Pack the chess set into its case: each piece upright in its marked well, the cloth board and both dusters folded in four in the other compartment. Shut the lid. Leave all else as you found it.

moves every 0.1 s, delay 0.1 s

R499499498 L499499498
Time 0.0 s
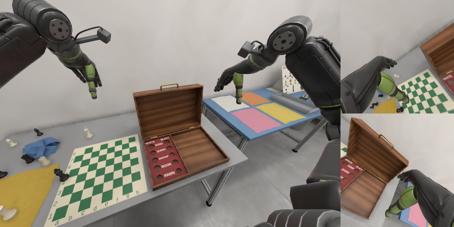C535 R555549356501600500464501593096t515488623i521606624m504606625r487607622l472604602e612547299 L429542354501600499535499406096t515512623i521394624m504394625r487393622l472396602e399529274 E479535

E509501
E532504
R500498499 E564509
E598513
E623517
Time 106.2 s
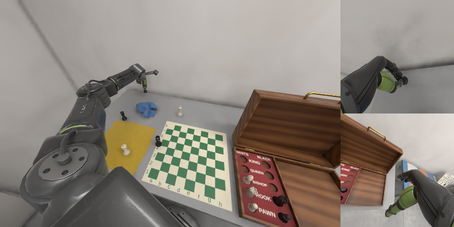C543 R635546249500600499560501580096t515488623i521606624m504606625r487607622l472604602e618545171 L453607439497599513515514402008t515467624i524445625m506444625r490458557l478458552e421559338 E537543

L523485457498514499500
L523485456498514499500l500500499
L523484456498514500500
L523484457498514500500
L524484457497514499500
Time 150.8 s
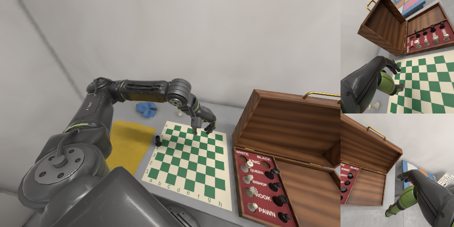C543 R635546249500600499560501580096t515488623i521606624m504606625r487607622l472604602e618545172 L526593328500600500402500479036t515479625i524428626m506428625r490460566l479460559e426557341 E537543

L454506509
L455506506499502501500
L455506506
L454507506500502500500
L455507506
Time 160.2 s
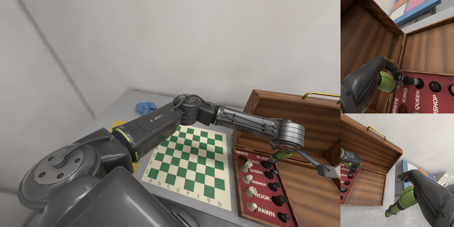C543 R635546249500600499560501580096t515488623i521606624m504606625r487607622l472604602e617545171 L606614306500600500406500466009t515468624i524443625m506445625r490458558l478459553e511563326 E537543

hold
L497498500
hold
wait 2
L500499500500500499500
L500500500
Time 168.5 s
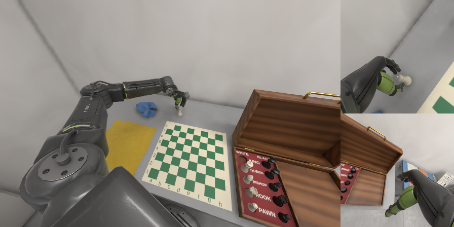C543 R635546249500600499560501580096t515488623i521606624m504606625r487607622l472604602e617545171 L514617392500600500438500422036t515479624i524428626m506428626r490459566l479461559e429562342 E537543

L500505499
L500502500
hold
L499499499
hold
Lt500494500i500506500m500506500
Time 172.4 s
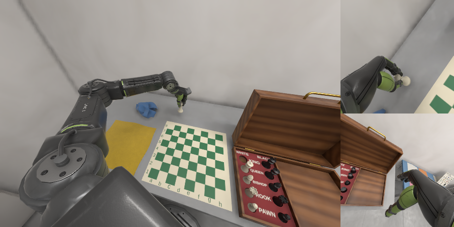C543 R635546249500600499560501580096t515488623i521606624m504606625r487607622l472604602e617545171 L517606386500600500434500425008t514468625i525445626m506443626r490457556l478458551e428558342 E537543

L516479458500511500500
L516480457500511500500
L517480457500511500500
L518481457499511500500
L519483457499511500500
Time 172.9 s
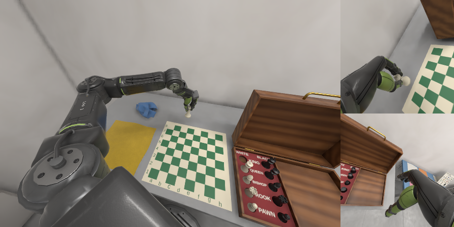C543 R635546249500600499560501580096t515488623i521606624m504606625r487607622l472604602e617545171 L526596364500600500420500440008t514468625i525445626m506443626r490457556l478458551e430556343 E537543

Re500501500 L522487457500511500500e518493506
L525492458500510500500t503490497i497507497r500500499e524494507
L527495459499510500500e527496508
L527496459499510500500
L526496458500510500500
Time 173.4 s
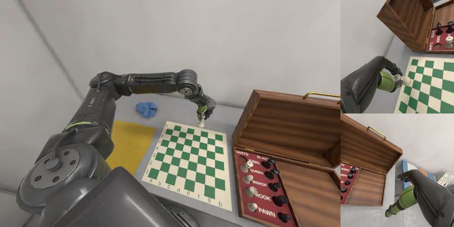C543 R635546249500600499560501580096t515488623i521606624m504606625r487607622l472604602e617544171 L540591341500600500410500456009t514468625i524445626m506443626r490457556l478458551e443553347 E537543

L526494458500510499500
L527495458500510499500
L528496460500510500500
L531497466500508500500
L536499472499505500500e545497496
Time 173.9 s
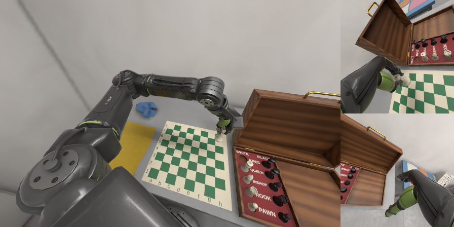C543 R635546249500600499560501580096t515488623i521606624m504606625r487607622l472604602e617544172 L555590320500600500404500473009t514468625i524445626m506444626r490457556l478458551e463552348 E537543

L541501480500503499500e546497493
L544503486500501499500e546500490
L545505488e545501487
L542507490
L530518495
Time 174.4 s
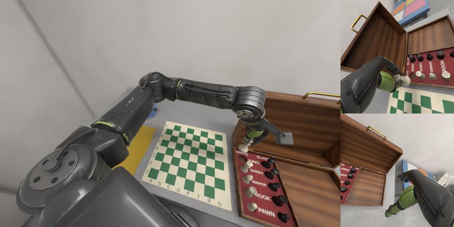C543 R635546249500600499560501580096t515488623i521606624m504606625r487607622l472604602e617545171 L579593312500600499403499475009t515468625i524445626m506444626r490457556l478458551e487552342 E537543

L516529500
L506530503
L501526502
L499523500
L499521500
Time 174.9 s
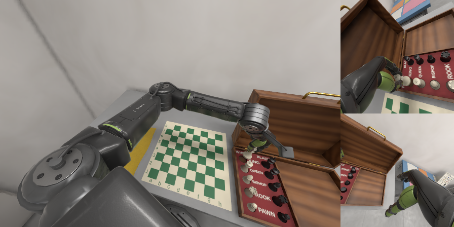C543 R635546249500600499560501580096t515488623i521606624m504606625r487607622l472604602e617545171 L584607312500600499403500475009t515468625i524445626m506444626r490457556l478458551e490561340 E537543

L499516500
L498511500
L499505500
hold
hold
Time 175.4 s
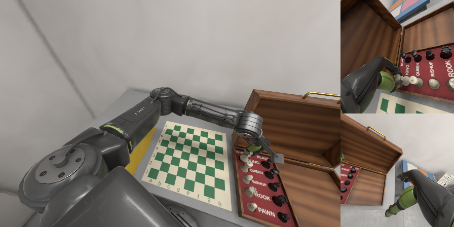C543 R635546249500600499560501580096t515488623i521606624m504606625r487607622l472604602e617545171 L584613312500600500403500475009t515468625i524445626m506444626r490457556l478458551e490564340 E537543

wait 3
L498499501
hold
Lt501490498
hold
hold
L498499499501500499500
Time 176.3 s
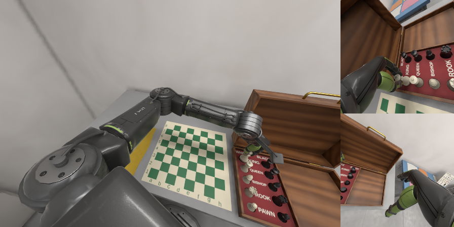C543 R635546249500600499560501580096t515488623i521606624m504606625r487607622l472604602e617545171 L584613312500600500403500475009t514468625i524445626m506443626r490457556l478458551e490564340 E537543

L498499499502500499500
L498501500503500498500e501497500
L499503500503500498500
L498505500
L498506499
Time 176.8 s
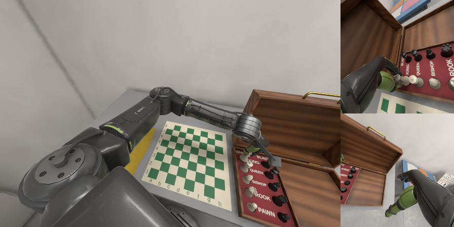C543 R635546249500600499560501580096t515488623i521606624m504606625r487607622l472604602e617545171 L584614312503600504403503475009t514468625i524445626m506443626r490457556l478458551e490564340 E537543

L499505500
L499503500
hold
hold
hold
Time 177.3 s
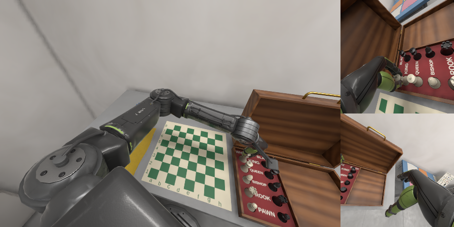C543 R635546249500600499560501580096t515488623i521606624m504606625r487607622l472604602e617545171 L583617312502600504403503475009t514468625i524445626m506443626r490457556l478458551e490566340 E537543

L499499500t501495499i499504499m500502499
Lt501500500i500501500m500501500
Lt500502500i500498500m500498500
Lt500504500i500496500m500496500
Lt500509499i501486500m500488499r500501502l500501501
Lt501510499i500485499m500487499r500503503l501503503
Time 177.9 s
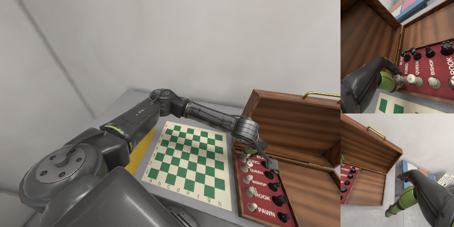C543 R635546249500600499560501580096t515488623i521606624m504606625r487607622l472604602e617545171 L584617312502600504403503475016t514471625i524441626m506440626r490457556l478458551e490566340 E537543

Lt501505499i499490499r500502506l500501504
Lm500497500r500501504l500500505
Lt500499500l501501505
Lr500500502
Li501501500r500500502l501501503
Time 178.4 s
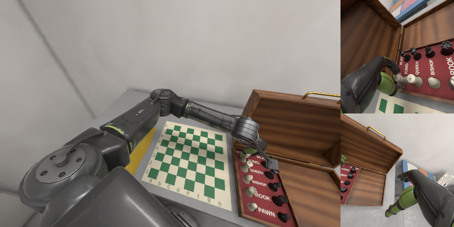C543 R635546249500600499560501580096t515488623i521606624m504606625r487607622l472604602e617545171 L584617312502600504403503475034t515478624i523428625m506429625r490460562l478461557e490566340 E537543

Lr500500502
Lr500500502
Lr500500502
hold
L499496500r500500501
L499491500
L498483500
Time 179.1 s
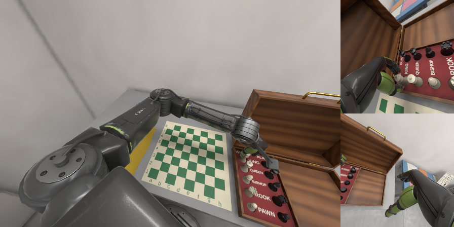C543 R635546249500600499560501580096t515488623i521606624m504606625r487607622l472604602e617545171 L584615312502600503403503475033t515478624i524429625m506429625r490460566l479461560e490565340 E537543

L498477500
L499474500
L499473499
L494473500t500501500i500498500m500498500
L485474501499498500500
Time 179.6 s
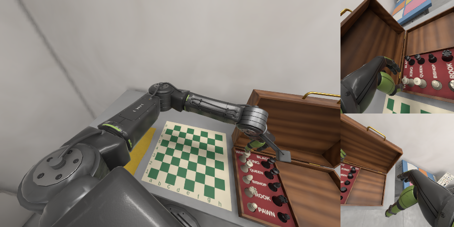C543 R635546249500600499560501580096t515488623i521606624m504606625r487607622l472604602e617545171 L583602312503600504403503475034t515478624i524429625m506429625r490460566l479461560e489558341 E537543

L474476502498496501500t500504500i500496500m500496500e483484508
L467478503498495501500
L464480504498494501500t500505500i500495500m500495500
L464481505498493502500
L468485510499491502500t500504500i499496500m500496500
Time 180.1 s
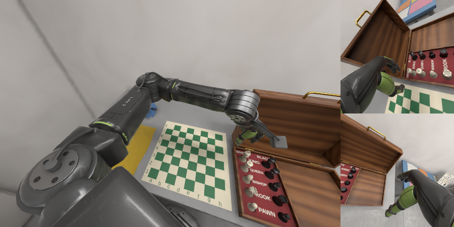C543 R635546249500600499560501580096t515488623i521606624m504606625r487607622l472604602e617544171 L567591314501600501406501466046t515483624i524423625m506422625r490460566l479461560e477551345 E537543

L472491517499488501500
L476495521499486500500t500504500i500497500m500497500
L477497522500485500500
L477497523500485500500t500503500i500497500m500497500
L477496523500485500500e480494502
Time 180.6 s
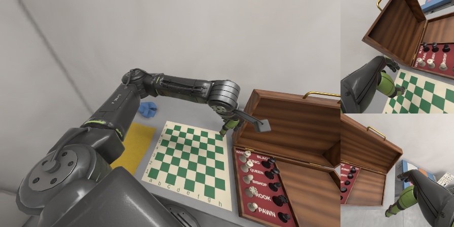C543 R635546249500600499560501580096t515488623i521606624m504606625r487607622l472604602e617544171 L554588325501600500418500443055t514488624i524419625m507418625r490460566l479461560e466550348 E537543

L477496522500485500500t501503500i500497500m500497500
L476497522500485501500
L479498520500487501500t500503500i500497500m500498500
L484497515500490500500
L490498509500493500500t500501500i500499500
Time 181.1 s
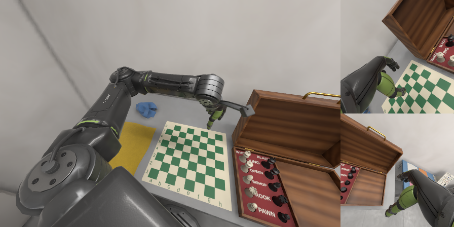C543 R635546249500600499560501580096t515488623i521606624m504606625r487607622l472604602e617545171 L543587336500600500434500425062t515492624i524415625m507415625r490460566l479461560e457549348 E537543

L495499504
L498499501
hold
hold
B498500504
B493500516
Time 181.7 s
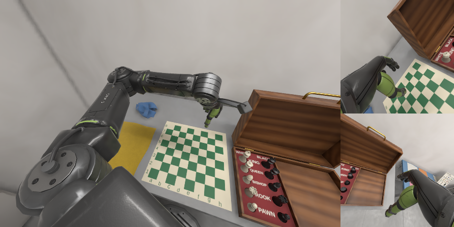C543 R635546249500600499560501580096t515488623i521606624m504606625r487607622l472604602e617545171 L542587337500600500436500423062t515492624i524414625m507415625r490460566l479461560e456549348 E537543

B485499532
B478498547
B472497559
B469497567
B468497569
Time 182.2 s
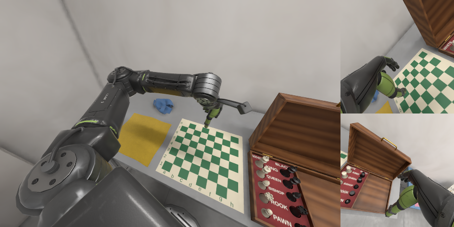C543 R635546249500600499560501580096t515488623i521606624m504606625r487607622l472604602e617545171 L542587336500600500436500423062t515492624i524414625m507415625r490460566l479461560e456549348 E537543

B469497567
B473497558
B479498546
B485498533
B493499516
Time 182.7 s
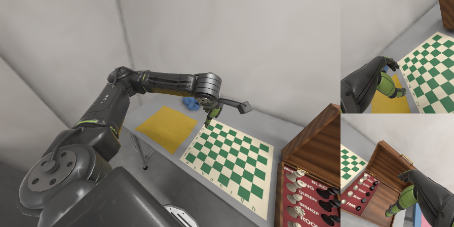C543 R636546249500600499560501580096t515488623i521606624m504606625r487607622l472604602e618545172 L543587337500600500436500423062t515492624i524414625m507415625r490460566l479461560e457549348 E537543

hold
hold
hold
hold
hold
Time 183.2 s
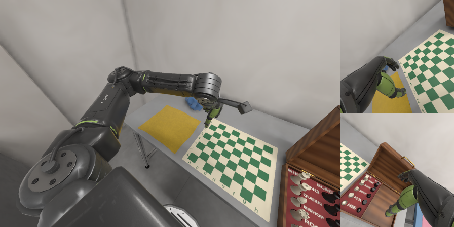C543 R635546249500600499560501580096t515488623i521606624m504606625r487607622l472604602e617545171 L542587337500600500436500423062t515492624i524414625m507415625r490460566l479461560e456549348 E537543

hold
hold
hold
E495500
E474504
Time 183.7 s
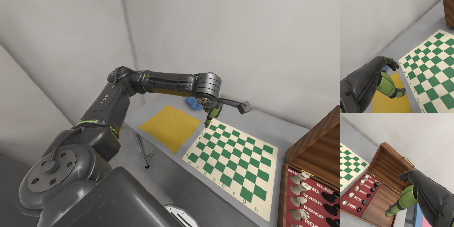C543 R635546250500600499560501580096t515488623i521606624m504606625r487607622l472604602e617545172 L542587337500600500437500423062t515492624i524414625m507415625r490460566l479461560e455549348 E537543

E442509
E409514
E389517
E388517
E408514
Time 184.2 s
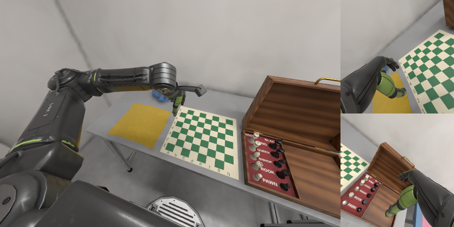C547 R615545307500600499520501598096t515488623i521606624m504606625r487607622l472604602e632543229 L493586346500600500476500403062t515492624i524414625m507415625r490460566l479461560e410548319 E512547

E441509
hold
hold
hold
hold
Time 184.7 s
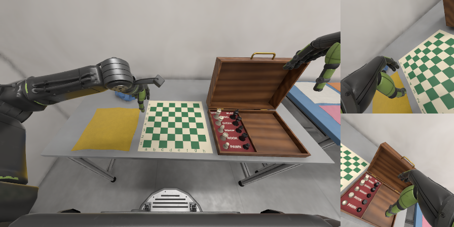C549 R597544330500600499500501600096t515488623i521606624m504606625r487607622l472604602e629543257 L470585343500600500496500400062t515492624i524414625m507415625r490460566l479461560e394547300 E500549

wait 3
Rr500499500
Ri501500500m501500500r500480501l501492504
Ri502500500m502500500r501448487l503463506
Ri502500500r502439457l507440486
Rr502461448l506449460
Rr502489463l506477456
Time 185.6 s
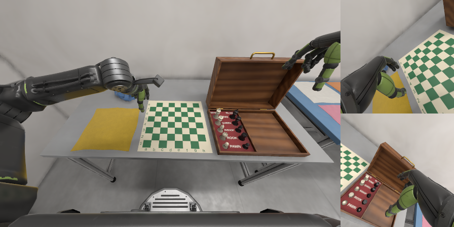C549 R597544330500600499500501600096t515488623i523605624m506606625r489543592l475549598e629543257 L470585343500600500496500400062t515492624i524414625m507415625r490460566l479461560e394547300 E500549

Rr501499489l501496476
Rr500500498l500500492
R498500499t500501500i500499500r500500497l500501495
R491505501m500499500l500500498 L499501500
R483511504t500504501i500497501m500495500l500500498 L499503501
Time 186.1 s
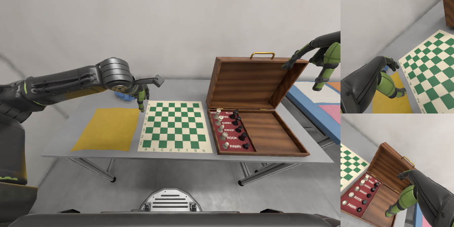C549 R596545330500600499500501600096t515488623i523605624m506606625r490540567l479539561e629543257 L470585343500600500496500400062t515492624i524414625m507415625r490460566l479461560e394548300 E500549

R473519508l500500499 L498505502
R466526511500501500500t500505501i501495501m500495500 L497506503
R462528512t500506501i500497501m500499500 L497507503
R462528511501501500500t500513502i500494501m500496500r500500498l500501498 L498507503i500501500
R462529511t500503501i500499500m500498500r499500500l501500500 L498507503
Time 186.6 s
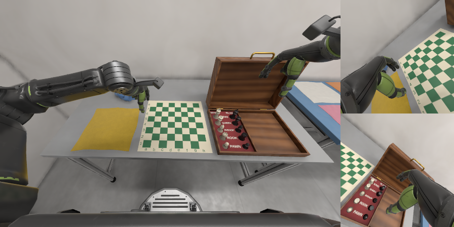C549 R581558335500600499501501600089t515496625i524600626m506600625r490540566l479539560e627545264 L469589345500600500496500400062t515492624i524414625m507415625r490460566l479461560e394550300 E500549

R462529511t500513501i500494501m500492500r500500498l500500498 L498506503500499500500
R463528511t500499499i500499499m501495500r500500501l500500501 L498506503
R463529511500501500500i500493499m501495500e487502526 L498507503t500499500
R463529511t500496499i500500499m500496500e485505528 L498507504501500500500
R464528511501501500500t500501499i500497499m500495500e482507529 L498508504
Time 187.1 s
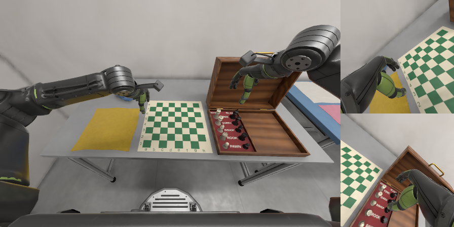C549 R561574342500600499502501600075t515501625i523592626m507592625r490540566l478539560e621547278 L469593347500600499497499400062t515492624i524415625m507415625r490460566l479461560e394552300 E500549

R467530511i500496500m500496500 L498511504
R473532510t500503500i500495500m500496500 L498516505
R480533510t500505500i500496500 L498519506
R485535510t500509500i500496500m500496499r500500499l501500499 L498525507e502511500
R487536510t500503500m500498500r500500501l501500500 L498526508e502511500
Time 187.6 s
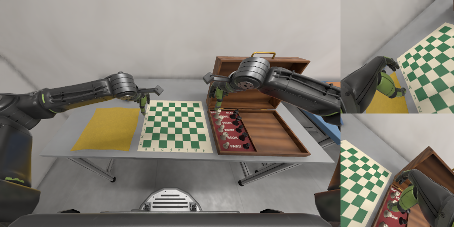C549 R547591348500600500502500600065t515506625i523587625m506586625r490540566l478539560e613553289 L468601351500600500497500400061t515491624i524415625m507415625r490460566l479461560e394556299 E500549

R488535509t500509500i500494500m500494500r500500499l500500499 L499526507e502511500
R492533505t500499500i500499500m500500501r500500501l500500501 L499524503
R497529501i500501500 L499519501
R500528499 L500518499
R501528499 L500517499
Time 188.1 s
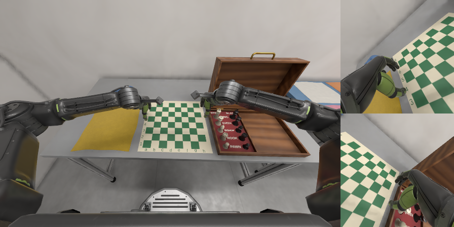C549 R542610351500600500502500600059t515510625i523584625m506584626r490540566l479539560e611562291 L468615353500600500497500400061t515491624i524415625m507415625r490460566l479461560e395563299 E500549

R500528499l500500499 L500518499
R500527499 L500517499
R500522499 L499514499
R500515499 L499510499
R500507499 L500505499
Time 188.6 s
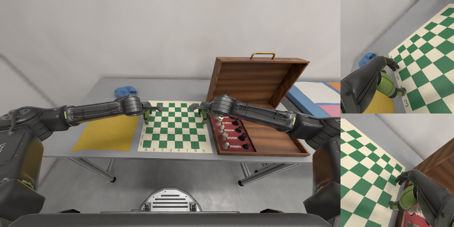C549 R542624351500600500502500600060t515509624i523584625m506584626r490540566l479539559e610568290 L468624353500600500497500400061t515491624i524415625m507415625r490460566l479461560e396567298 E500549

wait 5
R500498499
L500499499
R500498499
hold
hold
R499500500 L500500499
R499501499 L500502499
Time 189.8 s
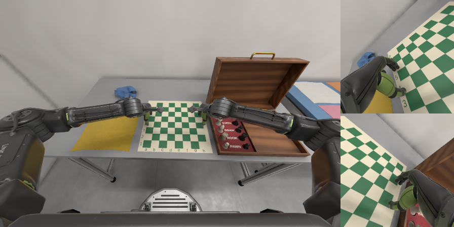C549 R543625351500600500502500600060t515509624i523584625m506584626r490540566l479539559e610568290 L468625353500600500497500400061t515491624i524415625m507415625r490460566l479461560e396568299 E500549

R500504499 L500504499
R500505499 L500504499
R500505499 L500505499
R500505499e498499502 L500505499
R500504499 L500504499
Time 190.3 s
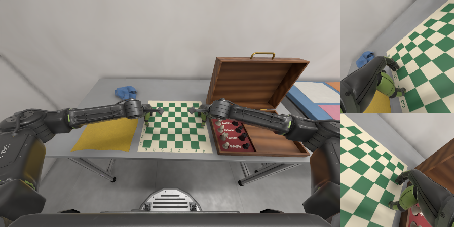C549 R542627351500600500503500600060t515509624i523584625m506584626r490540566l479539559e610569290 L468628353500600500497500400061t515491624i524415625m507415625r490460566l479461560e396569298 E500549

R500502499
L500503499
Lm500501500e500498501
hold
Rm500500499
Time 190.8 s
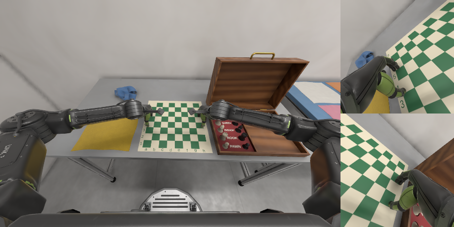C549 R543628351500600500502500600060t515509624i523584625m506584626r490540566l479539559e610569290 L468628354500600500497500400061t514492624i524415625m506415625r490460566l479461560e396568299 E500549

R499501499t500501500m500499500 L499503499t501498500i500501500
Rt500508500i500496500m500496500r500500499 Lt501491500i500504500m500504500r500500499l500500499
Rt501515499i500492500m500492499r500500497l500500497 Lt501483499i500508500m500507499r500500497l500500497
Rt502520497i500490499m500490498l501500497 Lt502479498i499510500m500509499l501500497
R500501500t501515498i500492499m500492499r500500497 Lt501483498i499509499m500508499r500500497l501499497
Rt500506499i500494499m500495500r500500497l501501498 Lt500493499i500507499m500506500r500500497l501499497
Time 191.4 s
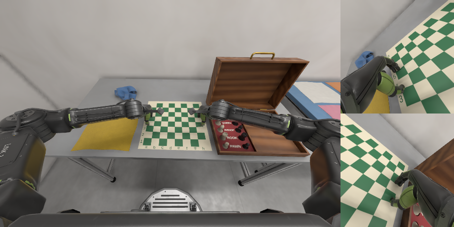C549 R542628351500600500502500600034t516526623i523575625m506575624r490540564l479539557e609569290 L468628354500600500497500400036t516475623i523424625m506424624r490460563l479461557e396568299 E500549

Rt499499501i500496500m500497501r500500497l501500498 Lt500500501i500505500
Rr500500497l500500498 Lt500503501r500500497l500500498
Rt500497501l500500498 Lr500499498l500499498
Rt500497501r500501499 L499502498t499504501i500501500m500500501r500499499l500500499
Rt500493501i500503501m500503501r500500502l500500502 Lt499507501i500497500m500498501r500500502l500500502
